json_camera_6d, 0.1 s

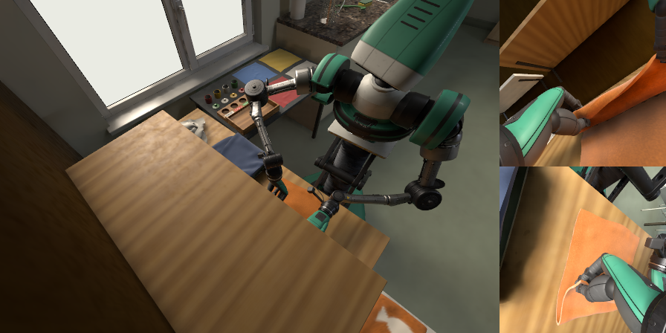R 86 152 997, -41 85 34, 80 16 57, 0, tips 15 41 125, 22 49 125, 5 51 125, -12 47 122, -28 49 110. L 202 287 895, -47 84 25, 50 2 87, 0, tips 16 -40 125, 21 -53 126, 4 -49 126, -13 -47 122, -28 -49 109. Base. Camera 949, -6 -58 -81
{"right": {"position": [0.086, 0.152, 0.997], "rotation": [-0.431, -0.508, 0.746, 0.804, 0.161, 0.573], "gripper": 0.000, "thumb": [0.015, 0.041, 0.125], "index": [0.022, 0.049, 0.125], "middle": [0.005, 0.051, 0.125], "ring": [-0.012, 0.047, 0.122], "little": [-0.028, 0.049, 0.110]}, "left": {"position": [0.202, 0.287, 0.895], "rotation": [-0.728, -0.537, 0.426, 0.496, 0.016, 0.868], "gripper": 0.000, "thumb": [0.016, -0.040, 0.125], "index": [0.021, -0.053, 0.126], "middle": [0.004, -0.049, 0.126], "ring": [-0.013, -0.047, 0.122], "little": [-0.028, -0.049, 0.109]}, "base": [0.000, 0.000, 0.000]}

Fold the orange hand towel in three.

{"right": {"position": [0.089, 0.153, 1.005], "rotation": [-0.429, -0.512, 0.744, 0.808, 0.152, 0.570], "gripper": 0.000, "thumb": [0.022, 0.086, 0.096], "index": [0.018, 0.023, 0.111], "middle": [0.005, 0.038, 0.118], "ring": [-0.012, 0.047, 0.122], "little": [-0.028, 0.048, 0.110]}, "left": {"position": [0.204, 0.287, 0.898], "rotation": [-0.728, -0.537, 0.427, 0.497, 0.017, 0.867], "gripper": 0.000, "thumb": [0.022, -0.086, 0.095], "index": [0.018, -0.025, 0.112], "middle": [0.005, -0.034, 0.117], "ring": [-0.013, -0.047, 0.122], "little": [-0.028, -0.049, 0.109]}, "base": [0.000, 0.000, 0.000]}
